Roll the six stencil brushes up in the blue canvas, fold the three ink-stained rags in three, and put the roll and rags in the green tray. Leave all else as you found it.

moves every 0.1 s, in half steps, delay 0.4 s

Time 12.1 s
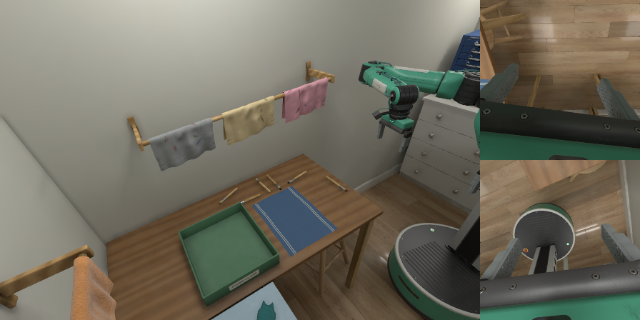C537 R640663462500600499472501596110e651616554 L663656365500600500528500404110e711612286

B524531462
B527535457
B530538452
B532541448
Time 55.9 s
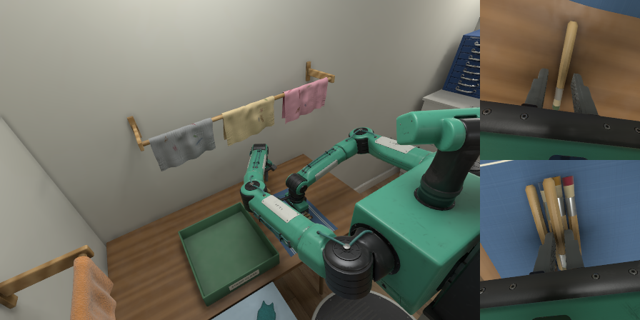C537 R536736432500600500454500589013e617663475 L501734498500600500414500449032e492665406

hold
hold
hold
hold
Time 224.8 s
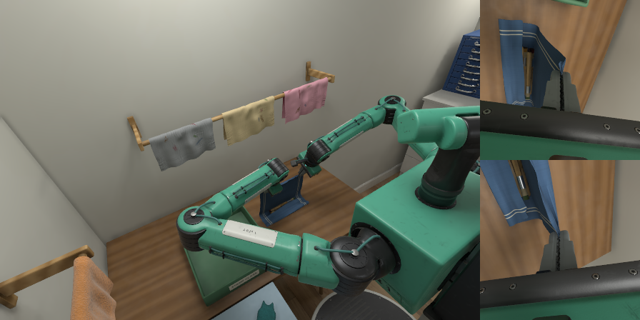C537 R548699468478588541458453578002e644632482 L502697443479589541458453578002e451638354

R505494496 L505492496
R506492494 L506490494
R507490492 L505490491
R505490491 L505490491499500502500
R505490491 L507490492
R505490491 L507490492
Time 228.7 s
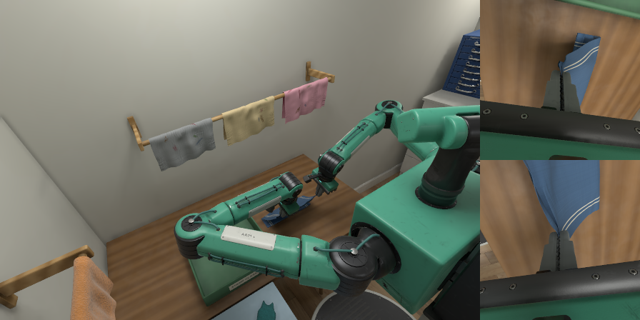C537 R563709439491598518454480587002e643639483 L518708413490598518454480586002e449642349

R510534485495500497500e497516501 L511534483495500497500
R509534484496500498500 L510534482496500500500
R508534486496500498500 L508536486496500498500
R508534490 L508538490
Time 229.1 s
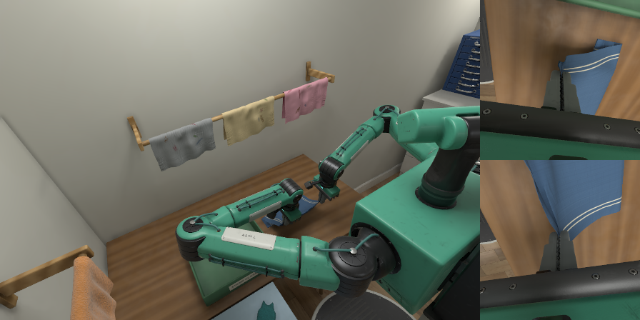C537 R565716435494599512454487588002e642644483 L521715409494599512453487588002e449645350

R505534491 L507536492500500500500
R504532493502500501500 L506532494
R504528497504500502500 L503530495502500501500
R502524501504500502500 L501526498504500502500
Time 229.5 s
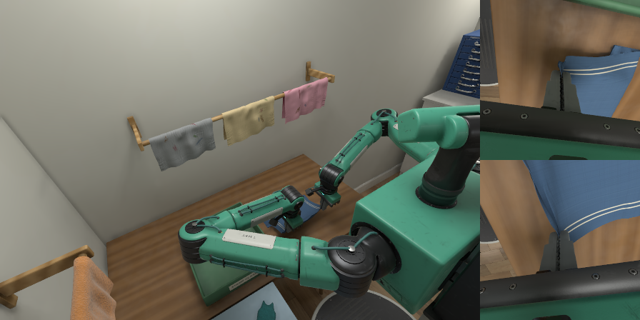C537 R567724432496599509454490588002e641648483 L522724406495599509453490588002e450650351

R498522504505500503500 L498522504505500503500
R497520505507500504500 L499520506507500504500
R499520506507500504500 L499518506507500504500
R499520506505500503500 L499518506507500504500
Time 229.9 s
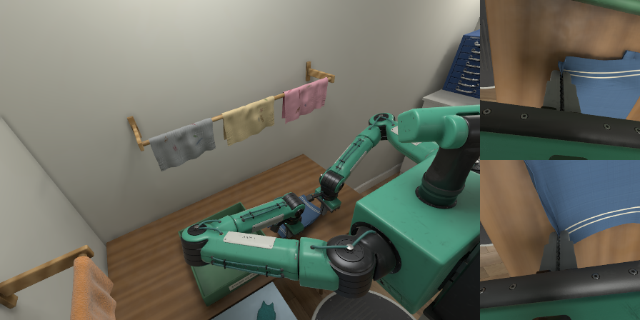C537 R567731432495599511454488588002e640653482 L522731405494599510454488588002e450654351

R499518506505500503500 L499518506505500503500
R499514506505500503500 L497514505505500503500
R498510504504500502500 L499510502
L502506501502500501500
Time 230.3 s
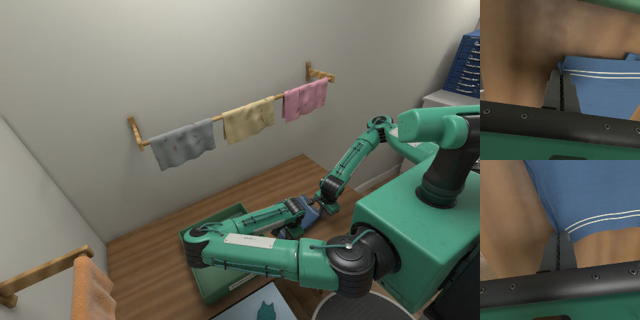C537 R566735433492599515454483587002e639655482 L522735407492599515454483587002e450656351

R503500499501500503500
hold
hold
hold
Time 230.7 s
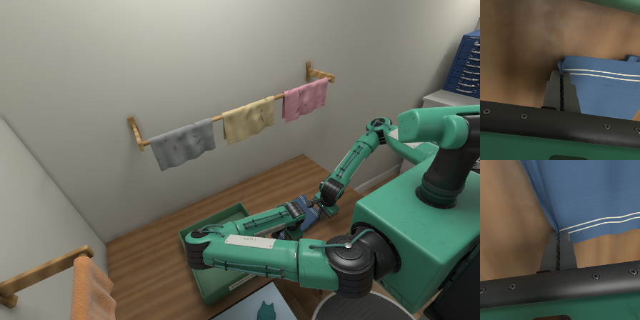C537 R566738434491598518454480587002e638657482 L521738408491598518454480587002e451659351

R500498500500500500505 L501498498500500500505
hold
R501498498500500500510 L503498499502500501510
R501498498500500500506 L502496501502500501506
hold
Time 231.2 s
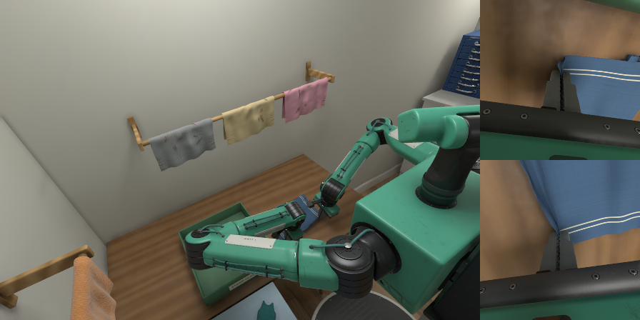C537 R566739434490598518455479587002e639657482 L521738408490598518454480587002e451659351

R502498501501500498504
R503496499501500498509 L501496498500500500509
R501492498 L501492498
R502486496498500499500 L504486497498500499500
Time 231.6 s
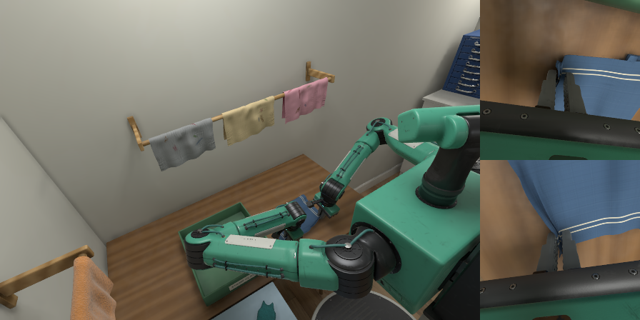C537 R566738434490598518455479587007e639657482 L521738408490598519454479586006e451659351

R505480496496500498500 L505480496496500498500e500484504
R505476496495500497503 L503476495495500497503e500476504
R503472495494500499500 L503472495495500497500e498482499
R500470496494500499505e505478503 L504472497495500497505e498486499
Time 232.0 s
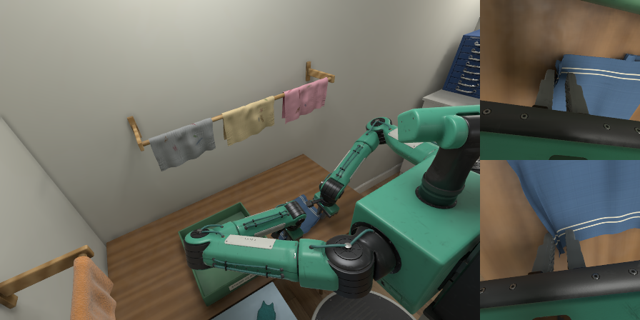C537 R566737434491598518454480587016e638656482 L521737408491598518454480587016e450658351

R494474499494500499500 L502474505496500495500
R483478507490500501511 L498478520495500493511
R471484516488500505500 L498486533497500489500
R462488523487498507511 L497490544498502487511
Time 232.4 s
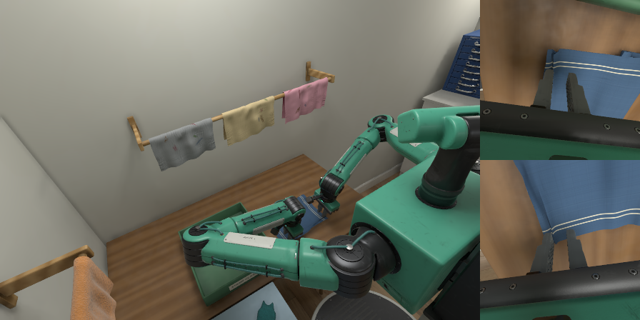C537 R566732433493599514454484587024e639654482 L522732407493599515454484587024e450655351

R460492524487498507500 L495492547499502486500
R457492524489500508512 L494490549500500487511
R457492524489500508500 L493492546500500487500
R458492523487498507510 L495492547499502486510
